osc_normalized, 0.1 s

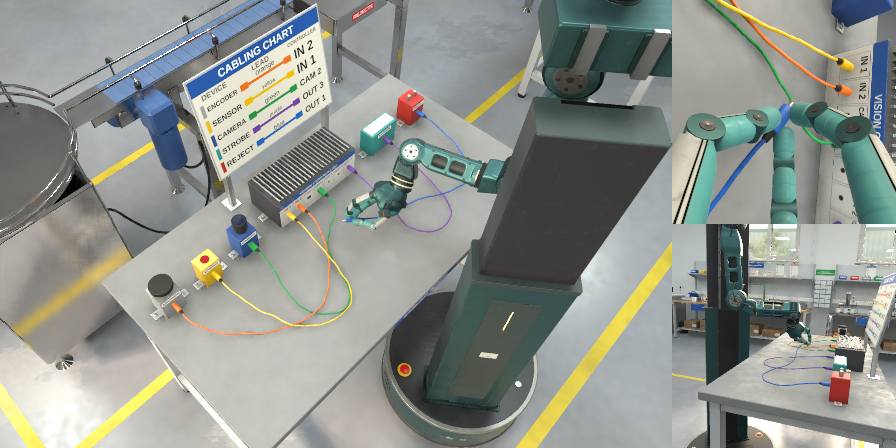R 77 401 74, -17 74 -65, 77 51 38, 9, tips 0 -12 151, 12 7 154, -10 6 151. Base. Camera -817 329 1311, 57 8 -82, 13 -99 0

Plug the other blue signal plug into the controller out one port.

[0.045, 0.024, 0.024, -0.004, 0.002, -0.097, 0.75, 0.000, 0.000, 0.000, 0.000, 0.000, 0.000, 0.000, 0.000, 0.000, 0.000, 0.000, 0.000]
